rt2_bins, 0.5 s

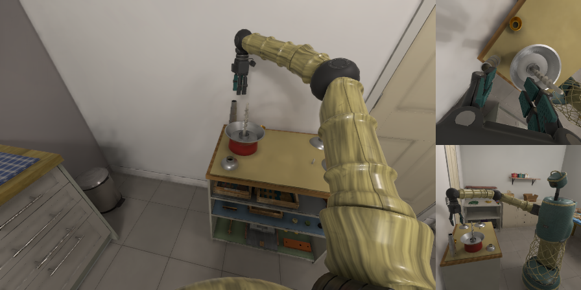R 939 -474 318, -1 1 -100, -99 17 1, 58. Base. Camera 131 -33 630, 74 -29 -61, -36 -93 0

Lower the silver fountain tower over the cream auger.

0 175 124 87 127 128 128 123 128 128 128
